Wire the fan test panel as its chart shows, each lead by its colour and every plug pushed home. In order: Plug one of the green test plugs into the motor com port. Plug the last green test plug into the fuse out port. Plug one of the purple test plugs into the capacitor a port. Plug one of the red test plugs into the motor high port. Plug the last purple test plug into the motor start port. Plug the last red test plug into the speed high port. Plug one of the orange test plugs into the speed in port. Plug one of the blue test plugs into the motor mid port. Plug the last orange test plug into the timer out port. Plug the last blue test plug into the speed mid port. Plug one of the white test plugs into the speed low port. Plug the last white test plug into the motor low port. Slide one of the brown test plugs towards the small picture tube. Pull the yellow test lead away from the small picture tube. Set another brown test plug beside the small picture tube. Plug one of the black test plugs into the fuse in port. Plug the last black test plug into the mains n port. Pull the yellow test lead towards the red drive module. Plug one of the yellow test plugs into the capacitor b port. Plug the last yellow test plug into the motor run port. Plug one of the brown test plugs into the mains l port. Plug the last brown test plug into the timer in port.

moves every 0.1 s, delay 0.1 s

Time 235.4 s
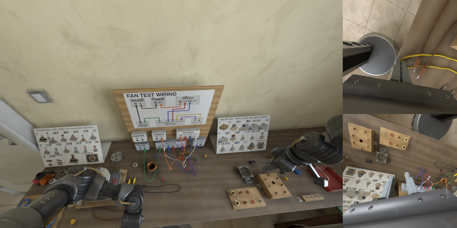C542 R607632309488598516416499446028e658557258 L450716267479598494473500596002e409625292

L514493503500494501500e517497508
L514491504502493495500e497498502
L514490504503493491500
R499499500 L515492505505493487500
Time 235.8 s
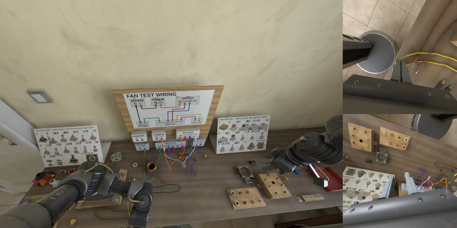C542 R606632309488598516416499446028e658557258 L456713268480598493464499593002e418624296

L516496505506494485500
L515500504507494484500
L512501503507494484500
L507502502507495486500
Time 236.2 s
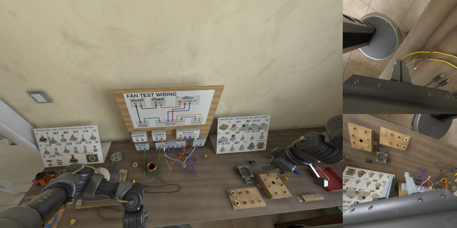C542 R606632309488598516416499446028e658557258 L461711270498600499457500590002e407623293

L503502501505497490500
L501502501503498494500
L501501501502499497500
hold
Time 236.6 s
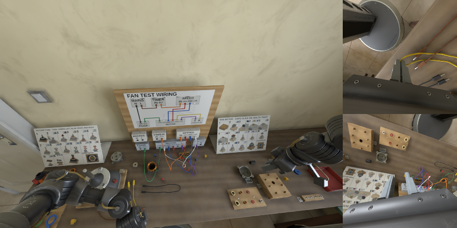C542 R607632310488598516416499446028e658557258 L464712271513599507452500588002e395623287

hold
hold
hold
hold
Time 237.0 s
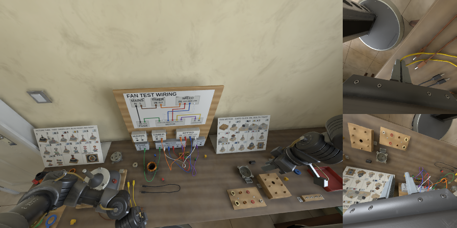C542 R607632310488598516416499446028e658557258 L464712271513599507452500588002e394623286

L501500502501497499500
L502500504501494498500
L504500507502490496500
L504502509504487494500
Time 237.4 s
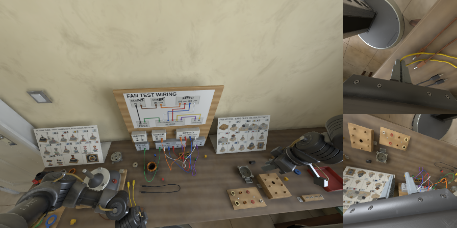C542 R606632310488598516416499446028e658557258 L464712272514599509447500585002e393623285

L504505510505486494500e489501488
L503507509505487494500e491502490
L502507507504491495500
L501506504503495496500
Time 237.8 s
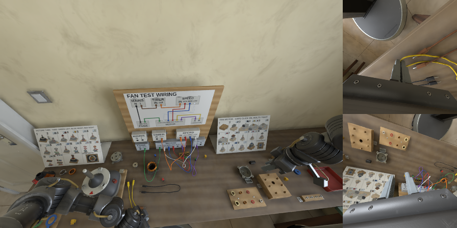C542 R607632310488598516416499446028e658557258 L466714275520596518432500574002e390623281

L501504502
L500502500501499499500
hold
hold
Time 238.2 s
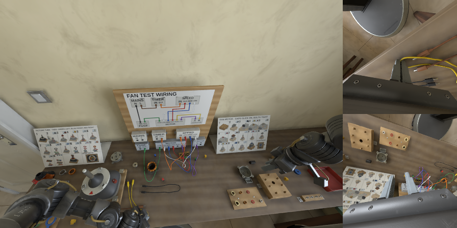C542 R607632310488598516416499446028e658557258 L466716276521595521430500572002e389624279

L500500500
hold
hold
hold
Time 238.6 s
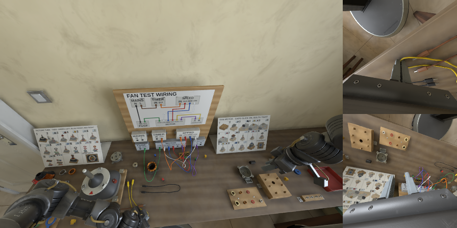C542 R607632310488598516416499446028e658557258 L466716276522595521430500572002e388624279

hold
L500500500500500500513
hold
hold
hold
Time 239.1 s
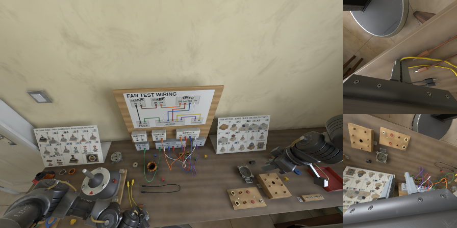C542 R607632310488598516416499446028e658557258 L466716276521595521430500572010e388624279

hold
L499495501500503500500
L496488504500506501500
L492484508499511503500
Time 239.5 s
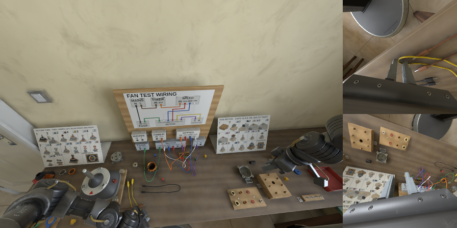C542 R607632310488598516416499446028e658557258 L466714276522595520432500573015e388624279

L488485512498516505505
L486487515497520506500
L485490516497521506500e503477528
L485492515497522505500e504477527
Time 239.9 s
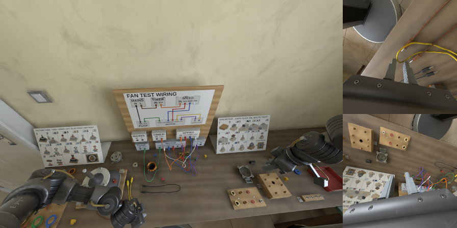C542 R607632310488598516416499446028e658557258 L461709281520597513451498587020e386617286

L485494515497522505500
L487496513497519504500
L490497510498514503500
L493499506498509502500
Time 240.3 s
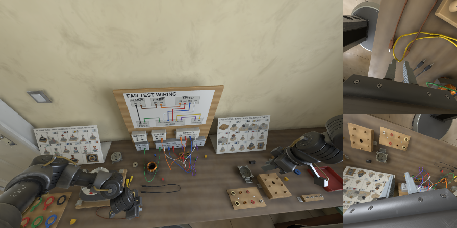C542 R607632310488598516416499446028e658557258 L455706287516599504477499597020e387609295

L496500503499505501500
hold
L500501501500501500500
hold
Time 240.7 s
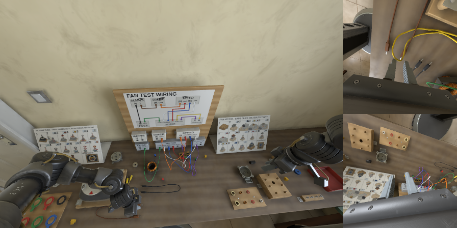C542 R607632310488598516416499446028e658557258 L454706288515599502484500599020e388607297

L500500500
hold
L500500499
L502502496
L504505492
L507507489
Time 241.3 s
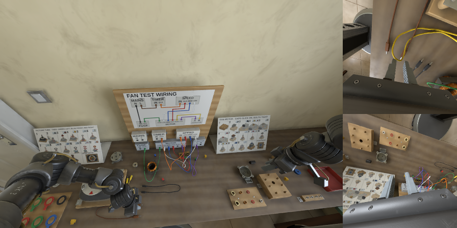C542 R607632310488598516416499446028e658557258 L454706288515599502484500599020e388607297

L510507488
L514506488
L516504490
L518501493e518507505
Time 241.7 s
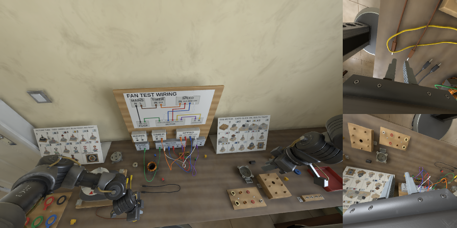C542 R607632310488598516416499446028e658557258 L458709283515599502484500599020e391611296

L518498497
L514497500
L510496501
L505497501
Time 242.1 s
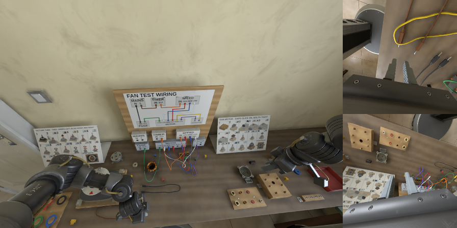C542 R607632310488598516416499446028e658557258 L465709282515599502484500599020e398614298

hold
L501500500
hold
hold
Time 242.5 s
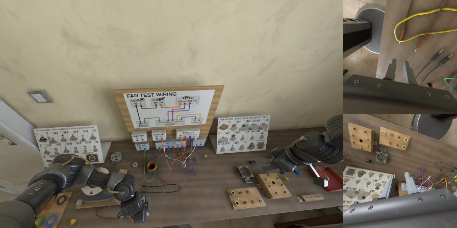C542 R607632310488598516416499446028e658557258 L467708282515599502484500599020e399614299

hold
L494499503500502500497
L487499506500505500500
L479500511500508500500
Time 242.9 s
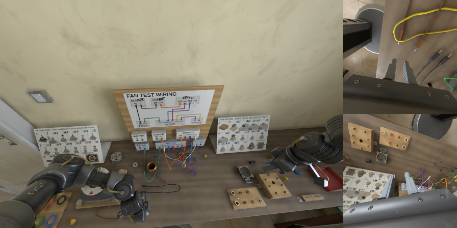C542 R606632310488598516416499446028e658557258 L465708283515599502486500599019e399613299

L475503513500509500500
L474508515501509500500
L477514513501508500500e487493497
L484517509500505500500
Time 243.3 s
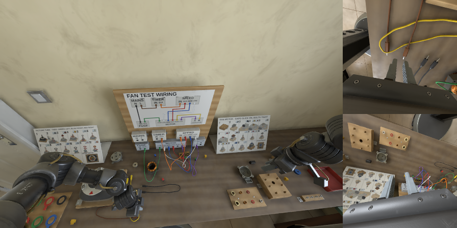C542 R607632310488598516416499446028e658557258 L456710288515599500498500600017e392609298

L491516505
L497511502
L500506500
hold
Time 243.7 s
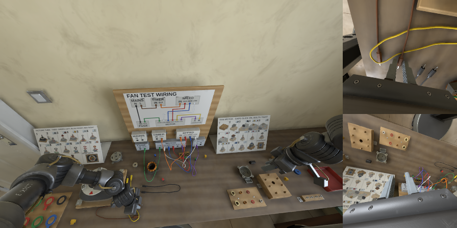C542 R607632310488598516416499446028e658557258 L452716290515599500501500600017e390609297

L500500500
L500500501500500500483
hold
L500500500
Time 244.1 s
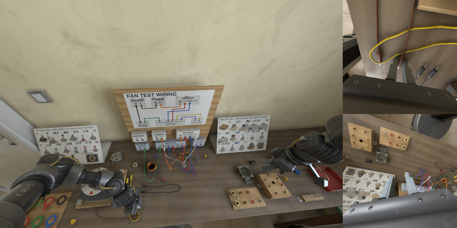C542 R607632310488598516416499446028e658557258 L453716290515599500501500600012e390610297

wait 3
L498495500500501500500
L495490499501501501500
L489486497501501501500
L482486494500501500500
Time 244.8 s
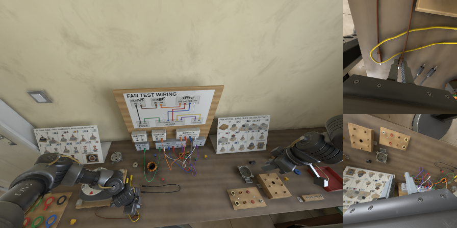C542 R607632310488598516416499446028e658557258 L452714290515599500502500600011e389608297

L475489493
L472494492500502500500
L471499491e478490488
L472501491500502500500
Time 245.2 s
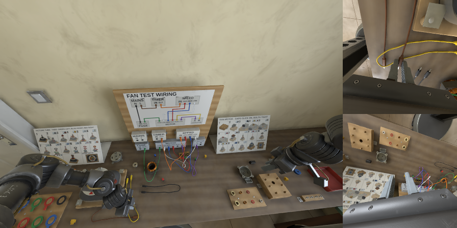C542 R607632310488598516416499446028e658557258 L443710287515599500504499600011e380604293

L473504492e478496480
L475507492500502500500e479501476
L481509494e486503481
L488508497
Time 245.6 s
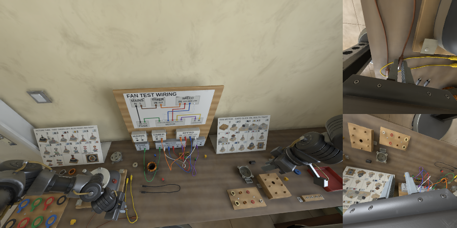C542 R606632309488598516416499446028e658557258 L432712284515599499506500600011e371602286

L494506499
hold
L500501500
hold
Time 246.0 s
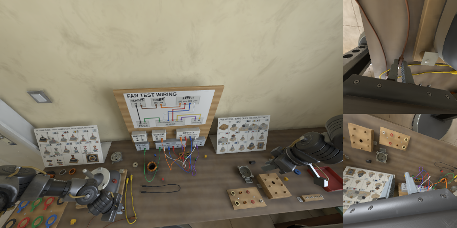C542 R607632310488598516416499446028e658557258 L428714283515599500507499600011e370603283

hold
hold
L498501499
L496502499499500500500
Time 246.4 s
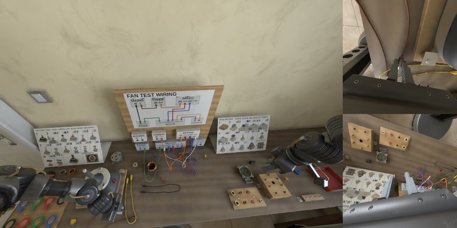C542 R607632310488598516416499446028e658557258 L428714283515599500507499600011e370603283

L494504499
L495505500
L496505500
L498503500500500499510
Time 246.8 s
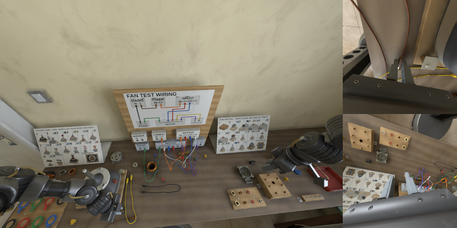C542 R607632310488598516416499446028e658557258 L427716283515599499507500600011e369603282

L500501500500500499507
hold
hold
hold
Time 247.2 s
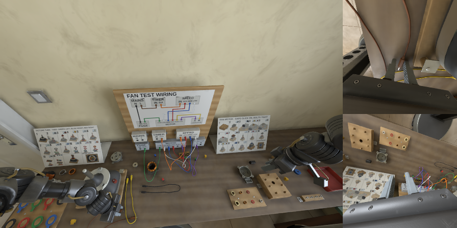C542 R607632310488598516416499446028e658557258 L426716283516599499507500600018e369603282

hold
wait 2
L500491500
L500481502500499500510
L503470510500495501500
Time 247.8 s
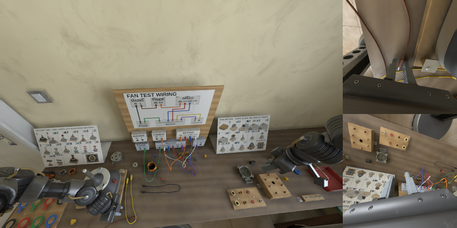C542 R607632310488598516416499446028e658557258 L426715283516599499507500600018e369603282

L506466520499489502500
L510470535499481502500e507483523
L514479544499475502500
L516487547499472503500
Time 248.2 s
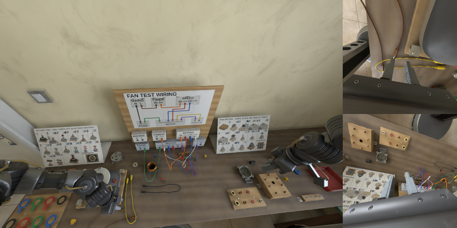C542 R607632310488598516416499446028e658557259 L429703291514599501492501600028e368596287

L517492546500470503500
L518495544501469502500
L518498538502468502500
L519500533503468501500e526507517
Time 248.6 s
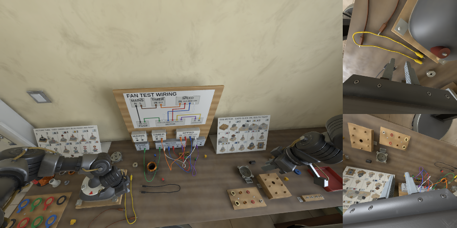C542 R607632309488598516416499446028e658557258 L435699309509599505452500588028e377595296

L520502528504467501500
L520504521504467500500
L521507513505467499500
L521509504507467499500
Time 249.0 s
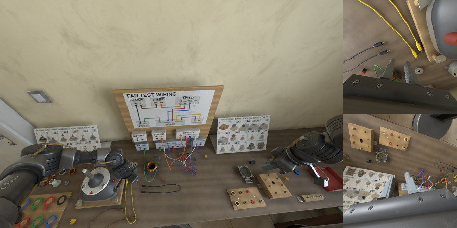C542 R607632309488598516416499446028e658557258 L443699321504599513418496557028e387599302

L521510497508468498500
L521511491508468497500e521525493
L520511487508468497500e521526491
L519512482508468497500e521534481
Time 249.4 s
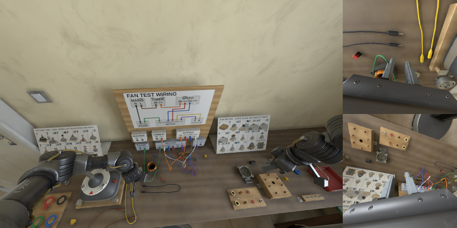C542 R607632310488598516416499446028e658557258 L452703321498597523401495515028e395609300

L518511480508468497500e519544466
L516509480508468498500e520550454
L513507480507468498500e524552444
L511504483506468499500e529550437
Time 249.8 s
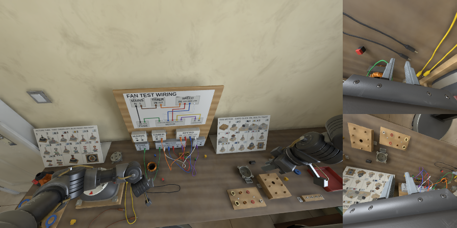C542 R606632309488598516416499446028e658557258 L459708314490595531405499469028e404626288

L507501487505468500500e531543435
L503498492504469502500e531532442
L500495496503469504500e528522457
L497491501503469506500e525512475
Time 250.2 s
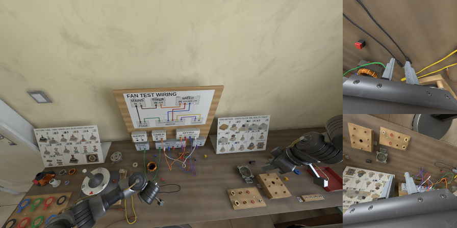C542 R607632310488598516416499446028e658557258 L463709308476593529428503431028e416643263

L495488505503470507500e521505492
L494488509503471508500e518501505
L494488512502473509500e516498514
L494490512502478509500e513496518
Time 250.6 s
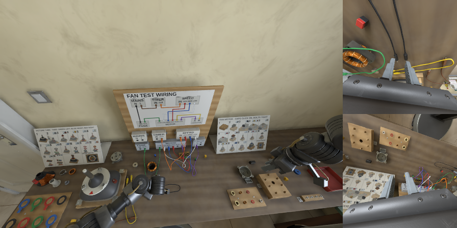C542 R607632310488598516416499446028e658557258 L461705309457589518463501407028e425647257

L494493510502483508500e510495517
L495498508501488506500e506496515
L497502505501493504500e504497511
L498503503501496502500e501498507
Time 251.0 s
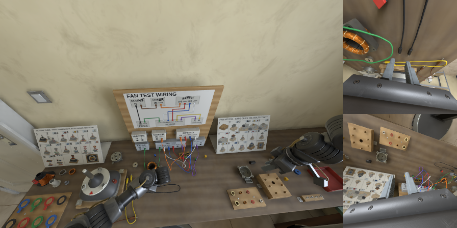C542 R606632309488598516416499446028e658557258 L459702313444583506489500401028e430645263

L499503501
hold
hold
hold
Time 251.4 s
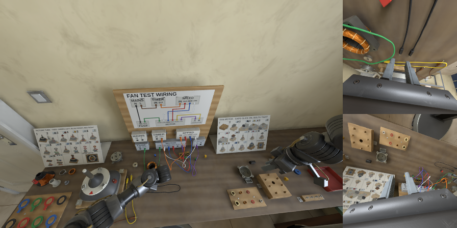C542 R607632310488598516416499446028e658557258 L458703314443582505492500400028e430644265

L498505500500500500495
L495512501
L493519501
L493523501
L495522501
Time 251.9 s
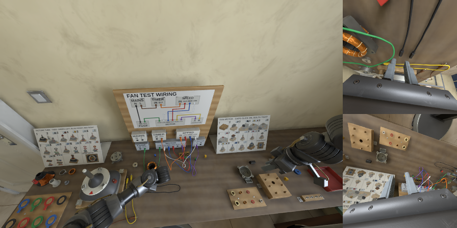C542 R607632310488598516416499446028e658557258 L456708315442582505492500400023e429644266

L498517500
L500510500
L501505500
hold
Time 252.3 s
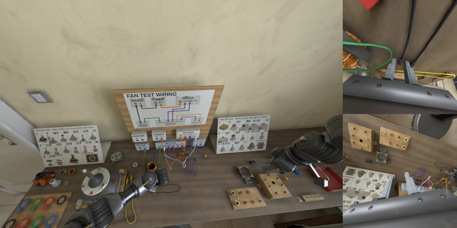C542 R607632309488598516416499446028e658557258 L455715315442582504493500400023e430644268

hold
L499500500499500499477
hold
L500500500500500500500
